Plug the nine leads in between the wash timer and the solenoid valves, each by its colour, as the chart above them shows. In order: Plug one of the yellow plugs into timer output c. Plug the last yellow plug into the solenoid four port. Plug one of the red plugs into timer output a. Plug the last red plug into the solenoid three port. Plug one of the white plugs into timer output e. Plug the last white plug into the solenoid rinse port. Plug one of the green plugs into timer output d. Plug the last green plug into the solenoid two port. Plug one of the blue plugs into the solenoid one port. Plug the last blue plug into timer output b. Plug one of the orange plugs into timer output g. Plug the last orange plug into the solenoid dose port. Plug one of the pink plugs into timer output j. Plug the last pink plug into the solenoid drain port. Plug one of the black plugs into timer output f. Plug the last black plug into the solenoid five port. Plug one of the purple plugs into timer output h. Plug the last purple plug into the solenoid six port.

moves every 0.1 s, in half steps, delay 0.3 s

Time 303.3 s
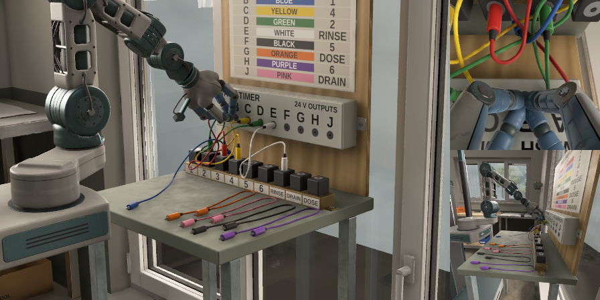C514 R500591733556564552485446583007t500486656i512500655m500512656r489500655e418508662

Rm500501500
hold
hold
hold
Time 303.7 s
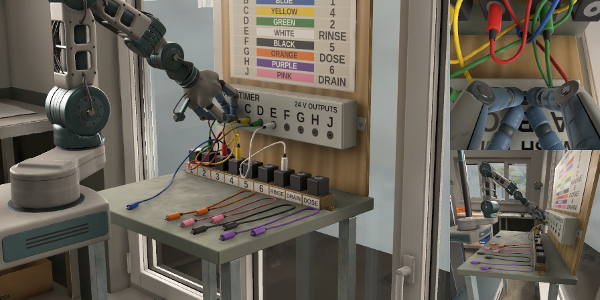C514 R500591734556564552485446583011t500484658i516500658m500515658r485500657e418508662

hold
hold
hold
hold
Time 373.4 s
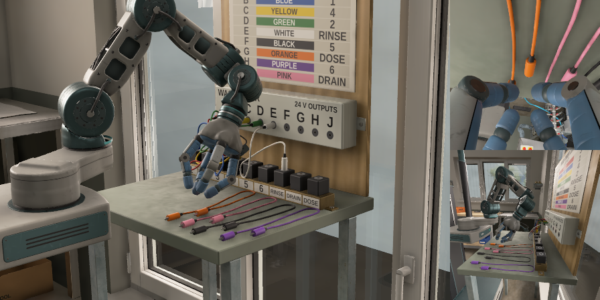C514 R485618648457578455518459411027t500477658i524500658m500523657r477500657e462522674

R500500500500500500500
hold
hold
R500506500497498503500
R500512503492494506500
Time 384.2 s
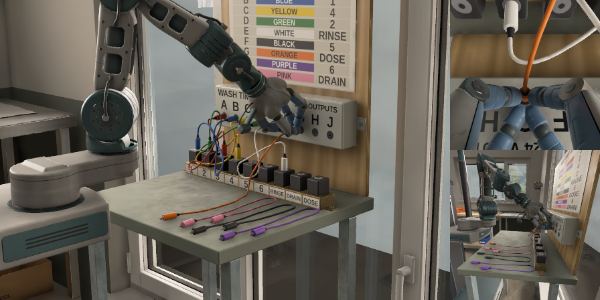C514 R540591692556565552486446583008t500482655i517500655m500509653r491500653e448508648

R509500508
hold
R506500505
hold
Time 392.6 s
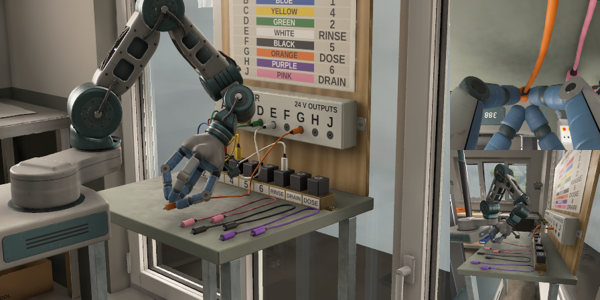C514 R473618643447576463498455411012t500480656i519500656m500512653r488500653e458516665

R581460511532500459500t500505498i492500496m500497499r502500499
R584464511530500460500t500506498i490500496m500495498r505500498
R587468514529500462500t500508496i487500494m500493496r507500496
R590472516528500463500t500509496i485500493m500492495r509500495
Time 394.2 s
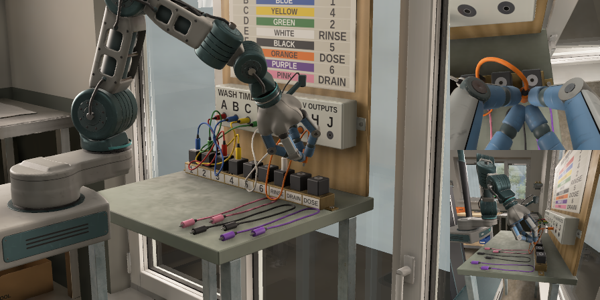C514 R543602658545582536498541409009t500482655i517500656m500510653r491500653e455511645

Rt500507497i487500494m500494497r506500497
Rt500503499i494500497m500501500r499500500
hold
hold
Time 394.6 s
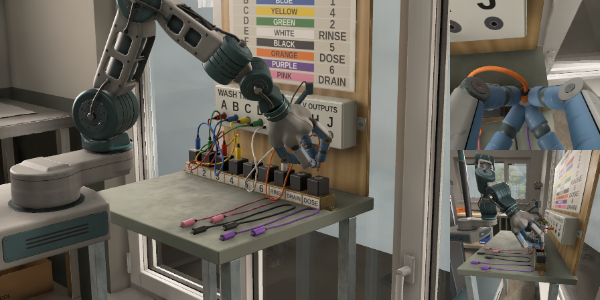C514 R549606659551576540501546411009t500481655i517500656m500510653r490500653e461514642

R500504500i492500496m500497499r503500499
R500508500t500505498
R500510497499500499500
R500510497
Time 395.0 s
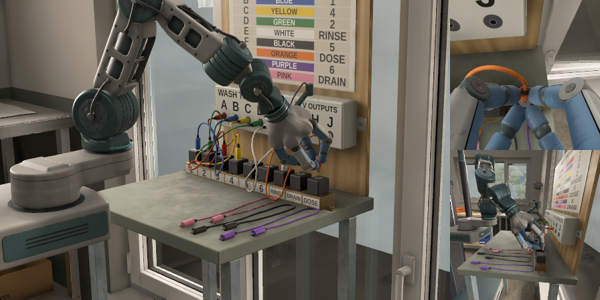C514 R549606659551576540501546411012t500481656i518500656m500512653r488500653e461514642

R499508499
R500508500
R500506500
R500506500
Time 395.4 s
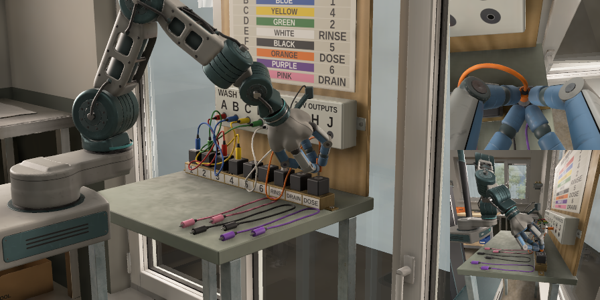C514 R549608659551576540501545411011t500481656i518500656m500511654r489500654e462514642

R500504500
R500504500
R500504500
R500504500
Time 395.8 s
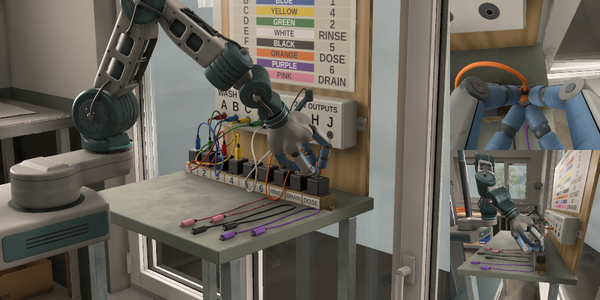C514 R549609659551576540501545411011t500481656i518500656m500511654r489500654e463515641

Rt500506497i489500495m500495497r505500497
Rt500508496i486500493m500492495r508500495
Rt500510495i484500491m500490494r510500494
Rt500511495i482500490m500488493r512500493
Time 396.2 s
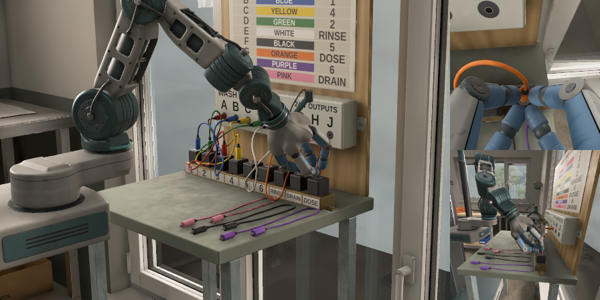C514 R549610659551576540501545411011t500481656i518500656m500511654r489500654e463515641

Rt500512494i480500489m500486492r513500492
Rt500513493i479500488m500486491r514500491
R500504500
R500508500
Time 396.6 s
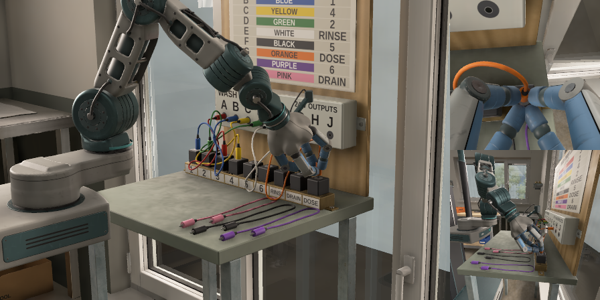C514 R549610659551576540501545411009t500482655i517500655m500510653r491500653e463515641

R500512500
R500514500
R500514500
R500516500
R500518500
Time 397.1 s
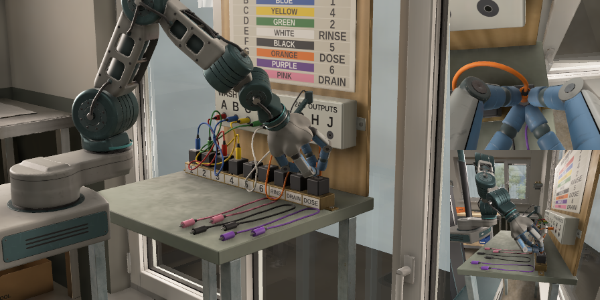C514 R549610659551576540502545411008t500482655i517500655m500509652r491500652e463515641

hold
hold
hold
hold
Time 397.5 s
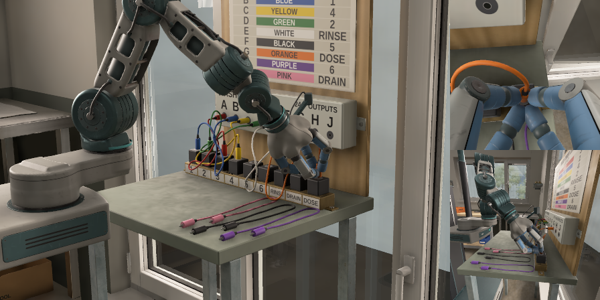C514 R549611659552575540502546411008t500482655i517500655m500509652r491500652e464515641

hold
R501500501500500500500
hold
hold
R500502500
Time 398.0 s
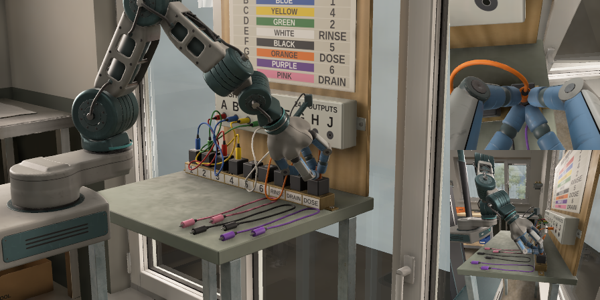C514 R549612659552576540502546411008t500482655i517500655m500509652r491500652e464516641

hold
R500504500t500510495i484500491m500491494r509500494
R499508499500500503500t500503499i495500497m500502500r498500500
R497506497t500496502i504500501m500512504r488500504
R496500496t500496503i506500503m500514505r486500505
R491488492t500496502
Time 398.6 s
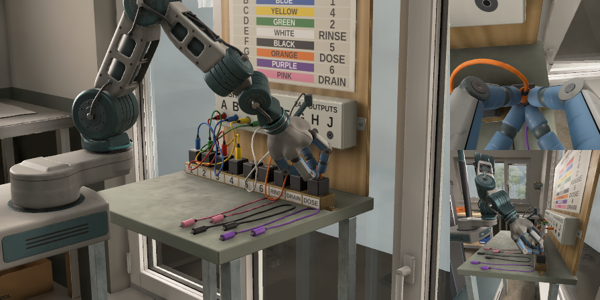C514 R549612659552575540502546411009t500482655i517500655m500510653r490500652e464515641

R482478487499500501500t500497501i504500502m500508503r489500504
R463460478489500509500t500499500i501500500m500502501r496500502
R442450469480500519500r500500501
R419454465466498534500t500501500m500499500r501500500
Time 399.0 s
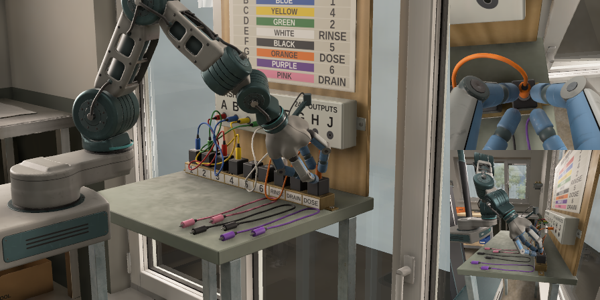C514 R547611658551576540501546411027t500477658i523500658m500523657r478500657e463515640

R402466460453496549500
R394486459444494560500
R390508461440494564500
R390530463441494565500
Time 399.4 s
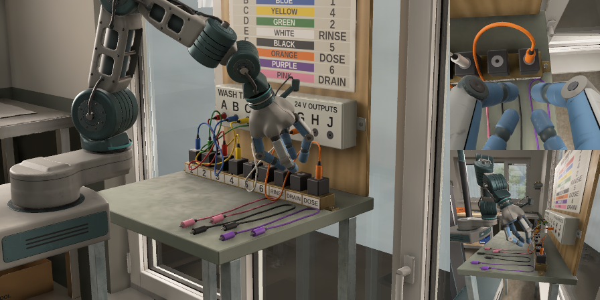C514 R533602650536590526496529404028t500477658i523500657m500523658r476500658e451510646

R395546467443496567500
R408558474445496564500
R425566479448494561500
R447558484460496547500
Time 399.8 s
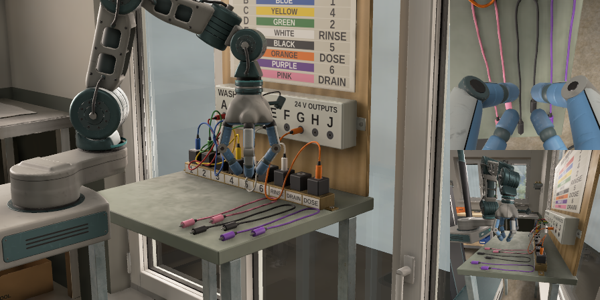C514 R509606641493599487497487401027t500477658i523500657m500523658r477500658e448510654

R468544490472498531500
R483526495485498516500
R496510499493498507500
R500502500
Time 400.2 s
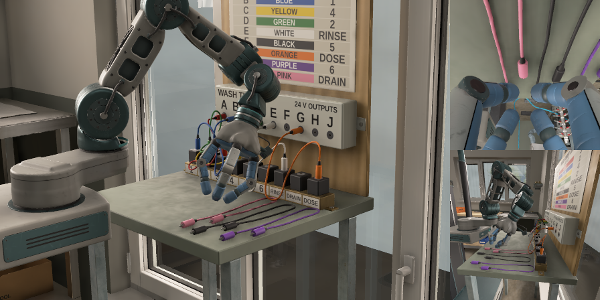C514 R494618636458579456511457411027t500477658i523500657m500523658r477500658e471521665

hold
hold
R503508503496500504500
R506516505492498509500
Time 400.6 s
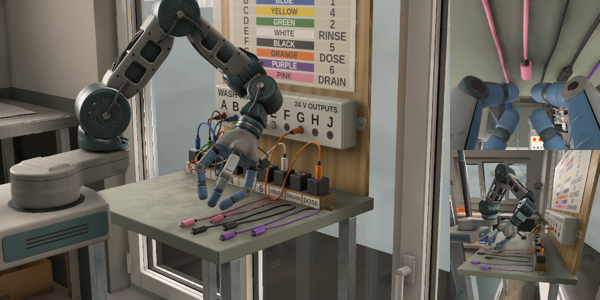C514 R493619635456577454513454412027t500477658i523500657m500523658r477500658e473523666

R510528509485496514500
R510532509482496517500
R507532507488498513500
R504526504493500507500
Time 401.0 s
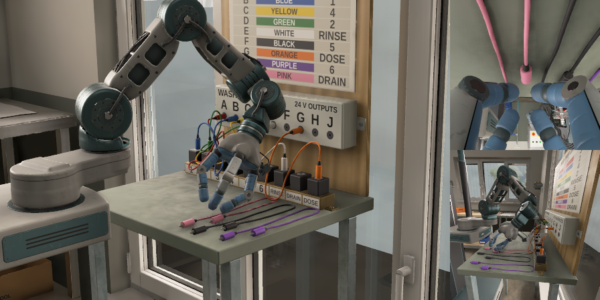C514 R494621636453573450516451414027t500477658i523500657m500523658r477500658e476526667

R501518501
R500512500t500499500
R501510499
Rt500496502i503500502
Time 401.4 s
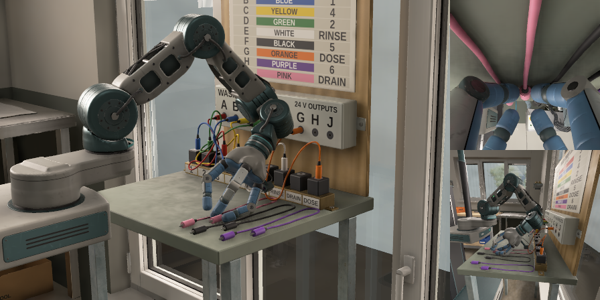C514 R495627637448564444521446419025t500479657i522500657m500523658r477500658e485536672

Ri504500502
Rt500495502i505500503
Rt500494502
Rt500497502i504500502m500495500r506500500
Rt500497501
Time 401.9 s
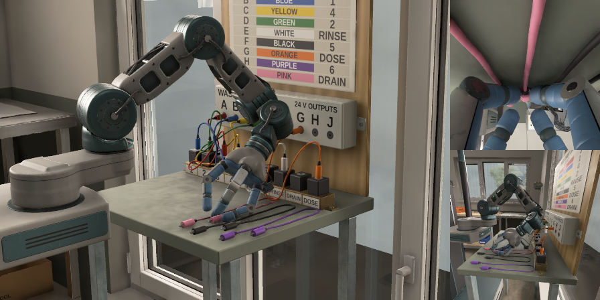C514 R495627637448564444521446418024t500480656i520500656m500523658r477500658e486537673

Ri503500501m500495500r506500500
Rt500501500i499500500m500497498r504500498
Rt500506498i490500496m500489494r511500494
Rt500511495i482500491m500482489r518500489
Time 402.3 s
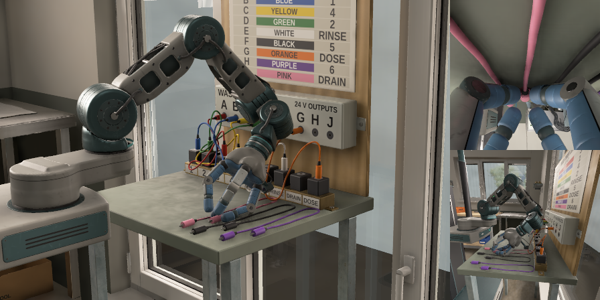C514 R495627637448565444521446418020t500480656i520500656m500519658r481500658e486537673

Rt500512494i481500490m500482490r518500489
Ri481500490r513500492
Rm500488493r512500493
hold
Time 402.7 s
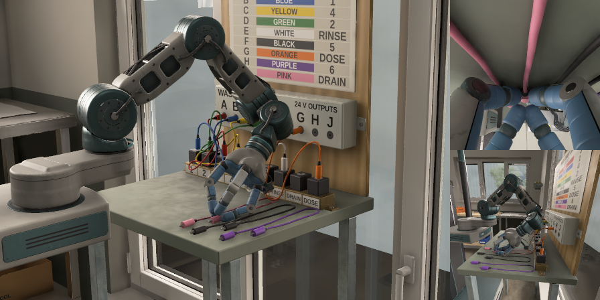C514 R495627637448565444521446418008t500482655i518500655m500510653r491500653e486537673

hold
R501502499
R501496499
R501486499503498500500
R501474499507494501500t500509496i485500492m500491495r509500495
R504462498516488503500t500505498i491500496m500498499r502500499
R508454500526480504500t500503499i494500498m500499500r501500500
R516450501536470505500t500505498i492500497m500498499r502500499
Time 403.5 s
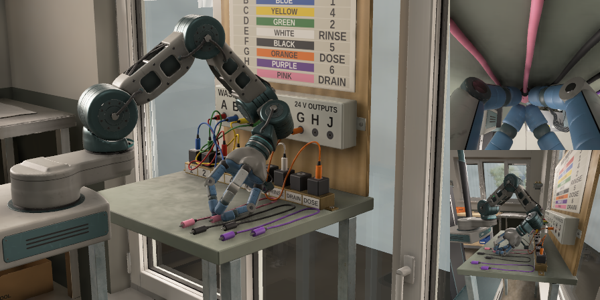C514 R496626637448565444522447418009t500482655i518500655m500510653r491500653e485536672

R521448503541462505500t500506497i489500495m500495497r505500497
R529448507545456503500t500508497i487500494m500493496r507500496
R536450511548450503500t500509496i485500492m500491495r509500495
R539450513547446502500t500511495i483500491m500489494r511500494
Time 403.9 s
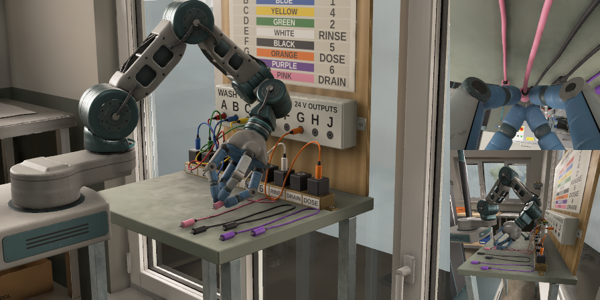C514 R497618637454573449535462414011t500481656i519500656m500511654r489500654e479526667

R545452516544446499500t500512493i481500489m500487492r512500492
R546454520542444495500t500512494
R548458522539442492500
R548462522536440490500i482500490m500488493
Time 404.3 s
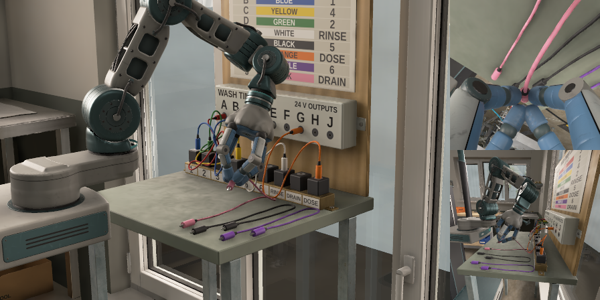C514 R505607640468587463565491424009t500482656i518500656m500510653r491500653e468515658

R549466523536438487500
R548470524533438484500
R547472526529438480500
R547476529526436477500
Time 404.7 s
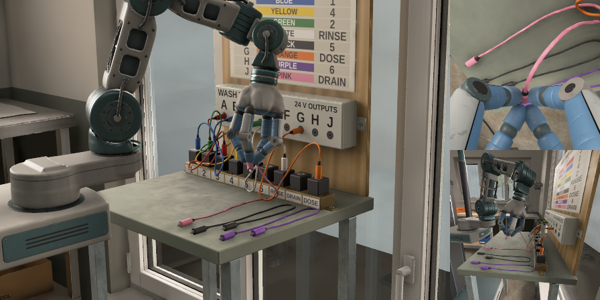C514 R517598646487598482593505463009t500482656i518500656m500510653r491500653e458510649

R547478529526436475500
R547480529523438472500
R545484527518438468500
R541490529515438465500
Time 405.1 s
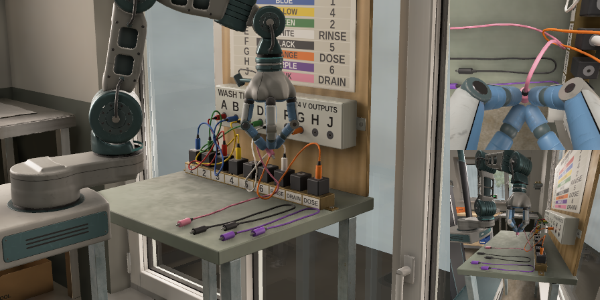C514 R526593651504600498600496504009t500482656i518500656m500510653r491500653e454509645

R538494529512440463500
R538496529509440460500
R537498528508442459500
R534502525505444456500
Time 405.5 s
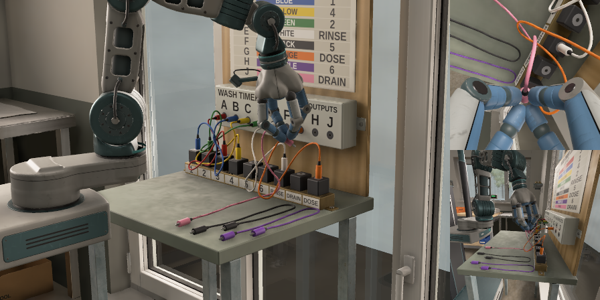C514 R536589658522596516585473545009t500482656i518500656m500510653r491500653e452508640

R528504523502446453500
R522508523499450450500
R521512522497454449500
R521514519496462453500
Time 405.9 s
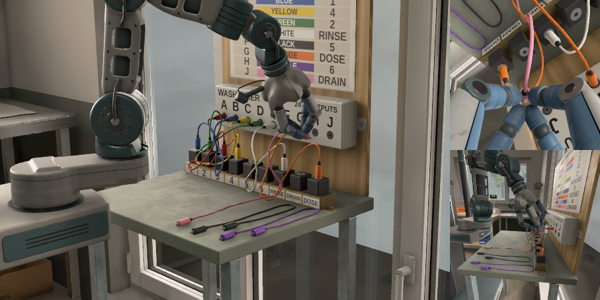C514 R544588664539586534547450572009t500482656i518500656m500510653r491500653e452508636

R521514516494470462500
R518514516496480475500
R515510516498488485500
R512506511t500509496i485500492m500491495r509500495
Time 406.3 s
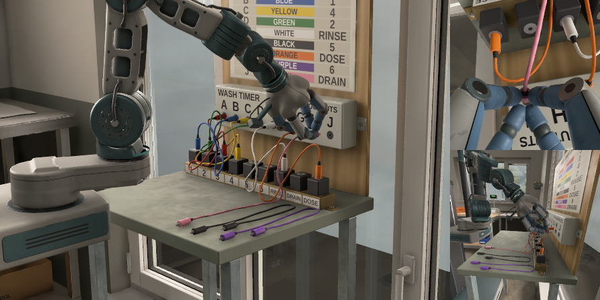C514 R549589669552570548501443582009t500482656i518500656m500510653r491500653e454508633

R507504507t500505498i491500496m500498499r502500499
Rt500503499i494500497m500499500r501500500
R501500501r501500499
Rt500504498m500498499
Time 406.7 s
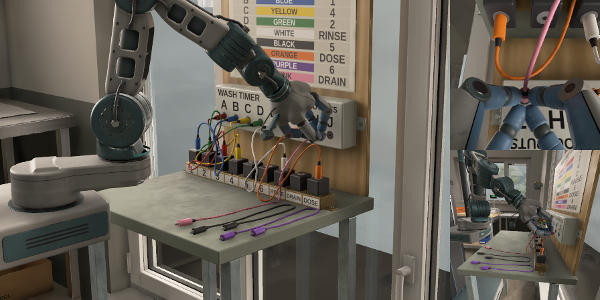C514 R552591672556564552485446583009t500482656i518500656m500510653r491500653e459509632

Rr502500499
hold
R501500501t500505497i491500496m500497498r504500498
R504502504m500496498
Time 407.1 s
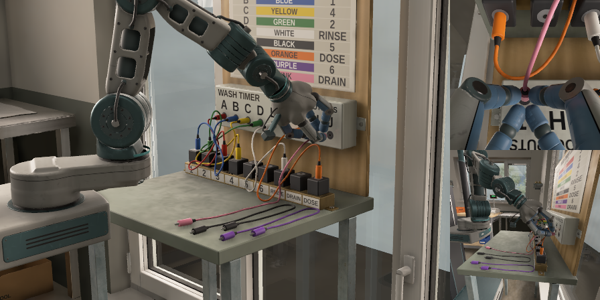C514 R553591673556564552486446583011t500481656i519500656m500511654r489500654e459509632

R507502507
R507500507
R506500505
R504500504
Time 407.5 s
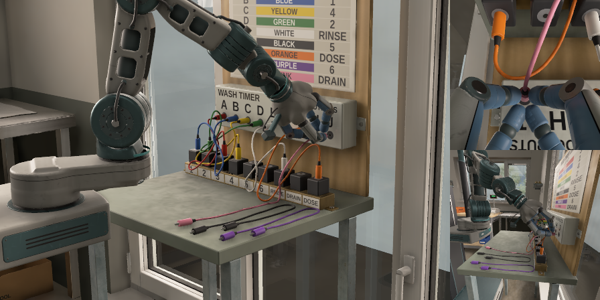C514 R553591673556564552486446583011t500481656i519500656m500511654r489500654e460509632

R504500504
hold
R503500503
R504500504
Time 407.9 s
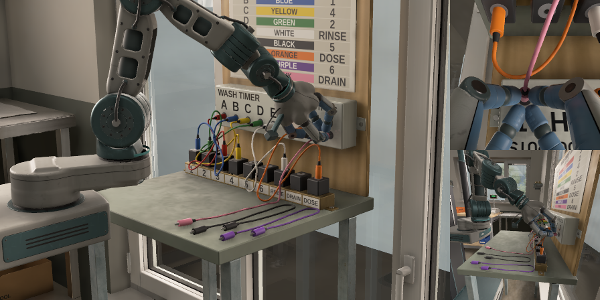C514 R555591674556565552486446583011t500481656i519500656m500511654r489500654e461509633

Rt500506498i490500495m500495497r505500497
Rt500508497i487500494m500492496r508500496
R503500503t500510496i484500492m500490494r510500494
Rt500511495i482500491m500488493r512500493
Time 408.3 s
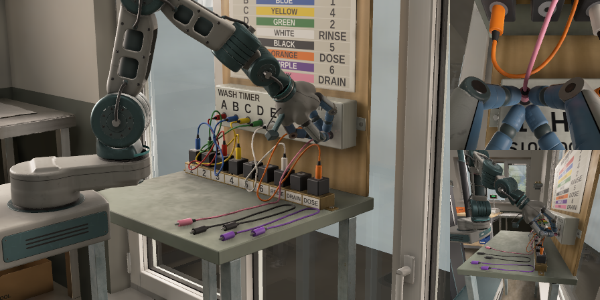C514 R555591674556565552486446583011t500481656i519500656m500511654r489500654e461509633

Rt500513493i480500488m500486491r514500491
R503500503t500514493i478500487m500484490r516500490
hold
hold
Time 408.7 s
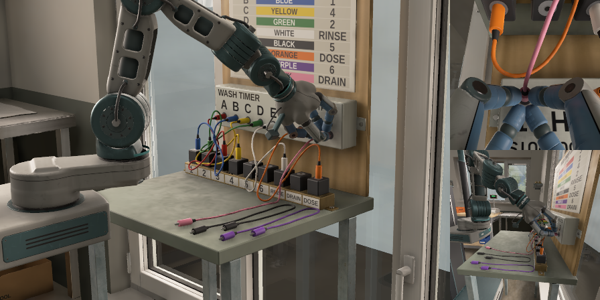C514 R555591675556565552486446583009t500482656i518500656m500510653r491500653e461509633

R504500504
R506500505
R506500505
R506502505
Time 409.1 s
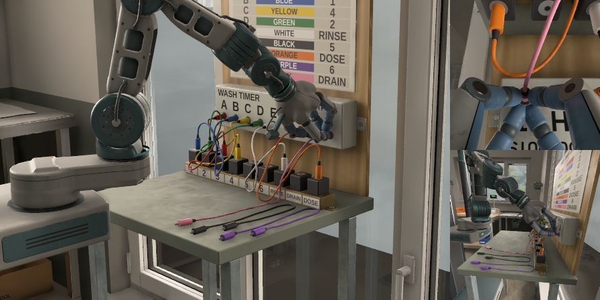C514 R555591675556565552486446583008t500482655i517500655m500510653r491500653e461509633

R506502505501500499500
hold
hold
R509500508
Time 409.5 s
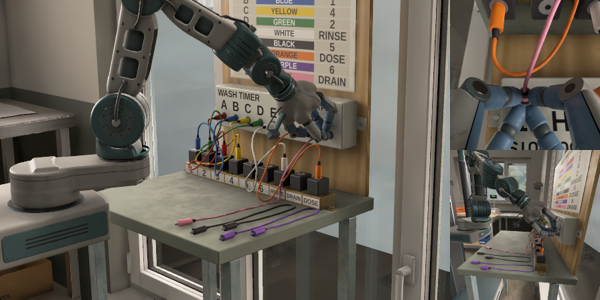C514 R555591675556565552486446583008t500482655i517500655m500510653r491500653e462510633

R510500509
R509500511
R509500511
hold
hold
